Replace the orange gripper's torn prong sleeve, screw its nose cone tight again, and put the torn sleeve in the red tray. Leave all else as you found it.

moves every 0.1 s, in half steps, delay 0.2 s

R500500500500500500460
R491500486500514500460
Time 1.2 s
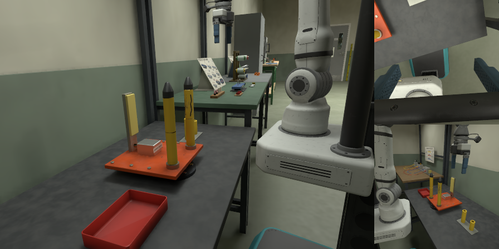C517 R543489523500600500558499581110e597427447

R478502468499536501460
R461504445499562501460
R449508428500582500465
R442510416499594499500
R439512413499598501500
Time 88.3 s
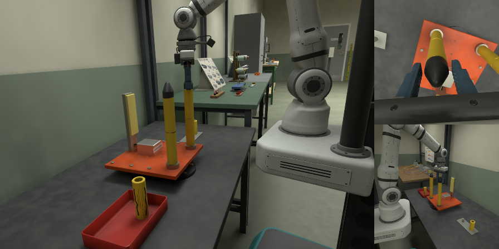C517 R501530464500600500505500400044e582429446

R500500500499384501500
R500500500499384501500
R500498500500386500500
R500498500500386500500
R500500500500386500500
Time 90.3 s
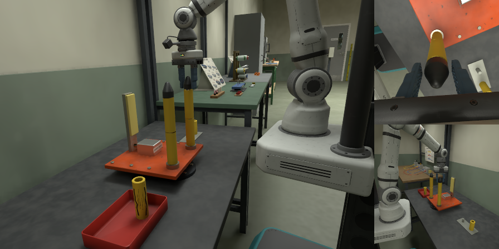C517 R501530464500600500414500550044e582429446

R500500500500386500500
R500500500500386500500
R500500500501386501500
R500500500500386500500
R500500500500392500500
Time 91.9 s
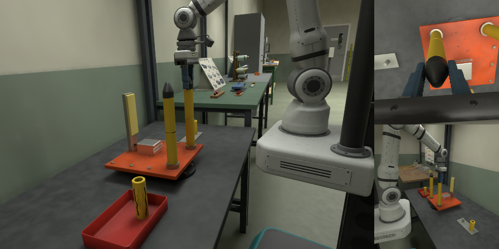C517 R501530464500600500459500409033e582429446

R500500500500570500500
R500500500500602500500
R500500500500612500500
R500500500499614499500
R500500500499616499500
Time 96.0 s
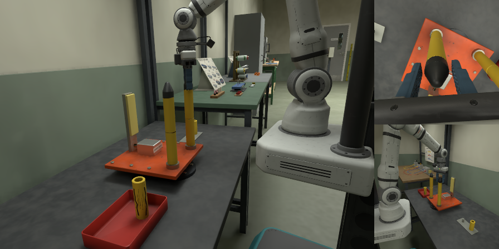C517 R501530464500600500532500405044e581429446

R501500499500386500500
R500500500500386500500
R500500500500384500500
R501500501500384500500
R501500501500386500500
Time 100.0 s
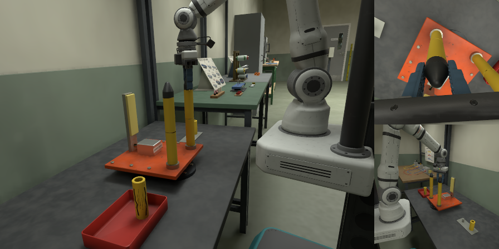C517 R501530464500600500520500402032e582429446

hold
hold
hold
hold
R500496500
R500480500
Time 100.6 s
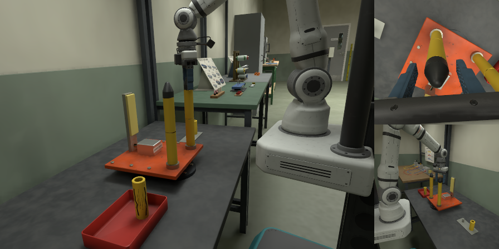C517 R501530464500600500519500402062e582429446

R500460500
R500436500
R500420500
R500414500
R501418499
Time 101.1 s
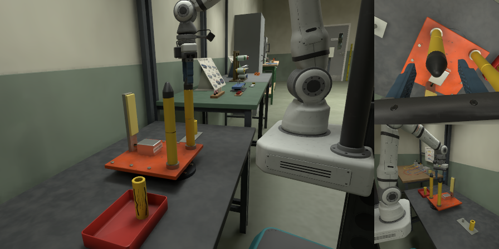C517 R501520464500600500519500402062e587428445

R500434500
R500454500
R500476500
hold
hold
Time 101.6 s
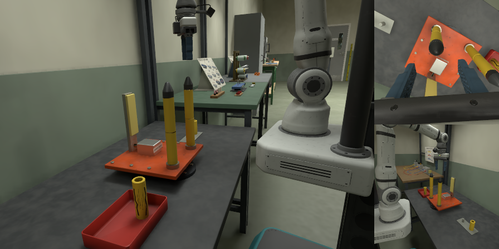C517 R501503464500600500519500402062e591427444

hold
hold
hold
hold
hold
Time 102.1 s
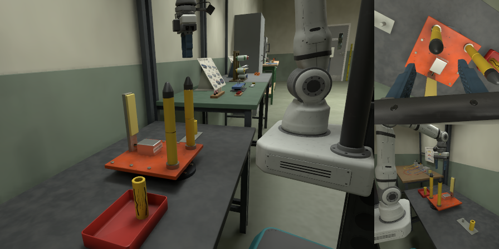C517 R501503464500600500519500402062e590427444

hold
hold
hold
hold
hold
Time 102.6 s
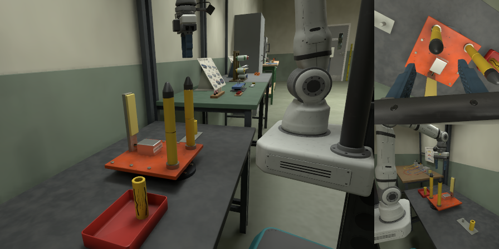C517 R501503464500600500519500402062e590427444

done
